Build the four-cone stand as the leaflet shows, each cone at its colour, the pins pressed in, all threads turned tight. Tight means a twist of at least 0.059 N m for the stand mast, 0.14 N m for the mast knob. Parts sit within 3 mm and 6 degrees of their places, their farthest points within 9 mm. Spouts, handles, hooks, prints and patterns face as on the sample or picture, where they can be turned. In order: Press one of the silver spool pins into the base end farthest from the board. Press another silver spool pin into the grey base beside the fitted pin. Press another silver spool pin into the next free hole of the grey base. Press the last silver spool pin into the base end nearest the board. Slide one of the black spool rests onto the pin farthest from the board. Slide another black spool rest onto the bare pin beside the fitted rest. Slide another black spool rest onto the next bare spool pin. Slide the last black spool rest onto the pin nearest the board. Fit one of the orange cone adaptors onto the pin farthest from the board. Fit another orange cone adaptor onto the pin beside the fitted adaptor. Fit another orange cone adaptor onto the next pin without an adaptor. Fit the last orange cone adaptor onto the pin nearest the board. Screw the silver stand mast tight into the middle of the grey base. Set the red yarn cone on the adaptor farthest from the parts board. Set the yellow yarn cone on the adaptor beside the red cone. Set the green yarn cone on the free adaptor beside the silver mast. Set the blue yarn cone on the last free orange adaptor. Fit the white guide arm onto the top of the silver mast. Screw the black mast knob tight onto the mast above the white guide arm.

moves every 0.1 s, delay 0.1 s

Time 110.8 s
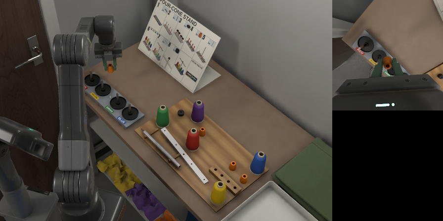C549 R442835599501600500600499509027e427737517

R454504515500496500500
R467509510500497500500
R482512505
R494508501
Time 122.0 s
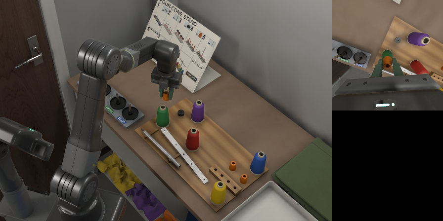C549 R502830555500600500595500470027e454723492

R452497525500492500500
R453497526500492500500
R453497526500492501500
R453497525500492501500
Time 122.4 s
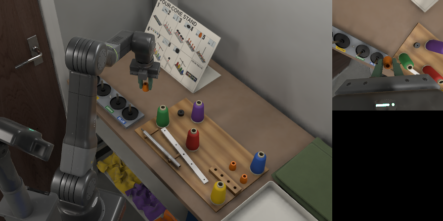C549 R481829567500600499598500482027e445723496

R453497525501493500500
R453498525501492500500
R453499525500492501500
R453501525500492501500
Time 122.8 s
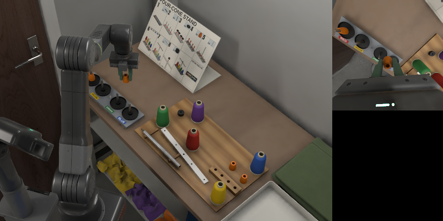C549 R461828578500600500600500493027e437725501

R453504525501492500500
R456510523501493500500
R461517521500493501500
R471521516500495501500
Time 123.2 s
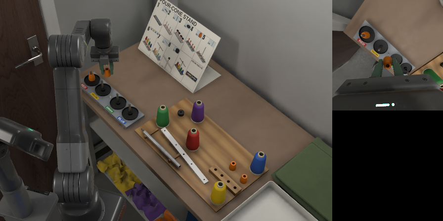C549 R442833588500600500600500504027e429730508

R485521508
R495515501
hold
hold
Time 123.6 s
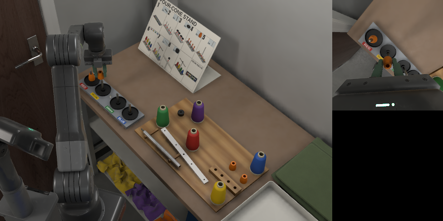C549 R437840591500600500600500506027e427733512

R501499499
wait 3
R502499498
hold
hold
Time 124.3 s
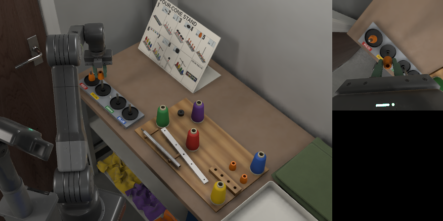C549 R438840590500600500600500506027e427733512

hold
R500503499
R501507499
R501510499
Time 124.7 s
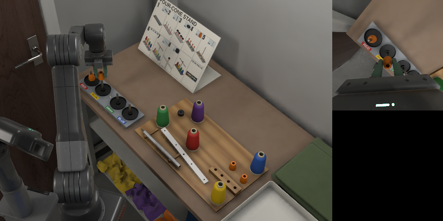C549 R438841590500600500600500506027e427733513

R500510499
R500509499
R500509499
R500514499
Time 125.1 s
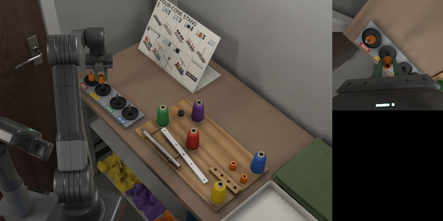C549 R438846590500600500600500506027e427735514

R500518499
R501520499
R501518499
R500515499
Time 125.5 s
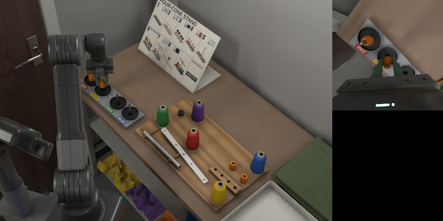C549 R438854591500600500600500506027e427738518

R500510499
R500505499
hold
hold
R500500499500499500514
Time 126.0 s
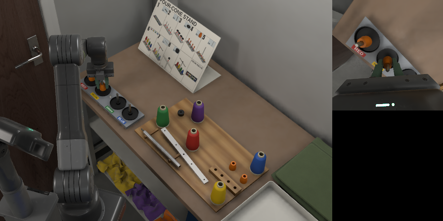C549 R438857591500600500600500506027e426740520

hold
hold
hold
hold
